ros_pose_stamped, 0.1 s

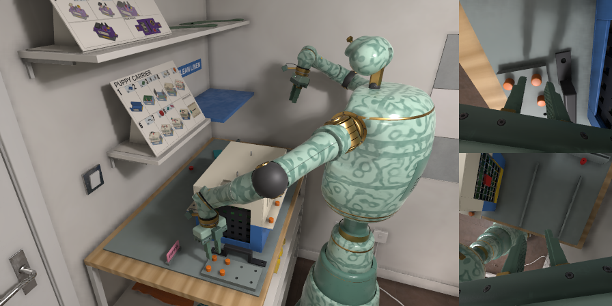R 444 -182 1278, 16 19 -97, 77 -64 0, 31. L 294 557 935, -13 2 -99, -9 -100 -1, 31. Base. Camera -286 1127 1728, 59 -67 -45, -76 -65 -1
right_pose: {position: {x: 0.4436, y: -0.1818, z: 1.2775}, orientation: {x: -0.899, y: -0.420, z: -0.114, w: 0.052}}
right_gripper: {position: 0.0305}
left_pose: {position: {x: 0.2943, y: 0.5570, z: 0.9348}, orientation: {x: -0.997, y: 0.043, z: 0.064, w: 0.008}}
left_gripper: {position: 0.0305}
base: {forward: 0.0000, left: 0.0000, turn_left: 0.000}

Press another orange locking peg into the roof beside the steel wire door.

right_pose: {position: {x: 0.4436, y: -0.1819, z: 1.2775}, orientation: {x: -0.899, y: -0.420, z: -0.114, w: 0.052}}
left_pose: {position: {x: 0.2943, y: 0.5549, z: 0.9214}, orientation: {x: -0.997, y: 0.043, z: 0.063, w: 0.008}}
base: {forward: -0.0001, left: -0.0001, turn_left: 0.000}
